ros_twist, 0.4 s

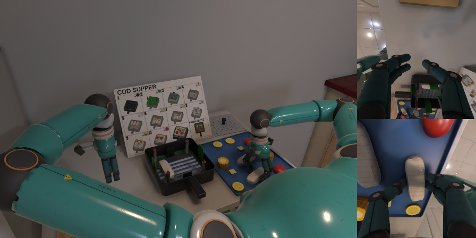R 353 -221 25, -14 -2 -99, -97 -22 14, 35, tips 0 -27 146, 12 25 147, -12 25 147. L 467 305 164, 0 -1 -100, 100 -8 0, 24, tips 0 20 145, 12 -20 147, -12 -20 146. Base. Camera -142 393 712, 75 -40 -52, -47 -88 0

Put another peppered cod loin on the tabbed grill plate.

right_twist: {linear: {x: 0.000, y: 0.000, z: 0.035}, angular: {x: 0.00, y: 0.00, z: 0.00}}
right_gripper: {position: 0.016}
right_thumb: {thumb_x: 0.000, thumb_y: 0.031, thumb_z: -0.013}
right_index: {index_x: 0.000, index_y: -0.024, index_z: -0.008}
right_middle: {middle_x: 0.000, middle_y: -0.023, middle_z: -0.008}
left_twist: {linear: {x: 0.000, y: 0.000, z: 0.000}, angular: {x: 0.00, y: 0.00, z: 0.00}}
left_gripper: {position: 0.024}
left_thumb: {thumb_x: 0.000, thumb_y: 0.000, thumb_z: 0.000}
left_index: {index_x: 0.000, index_y: 0.000, index_z: 0.000}
left_middle: {middle_x: 0.000, middle_y: 0.000, middle_z: 0.000}
cmd_vel: {linear: {x: 0.000, y: 0.000}, angular: {z: 0.000}}
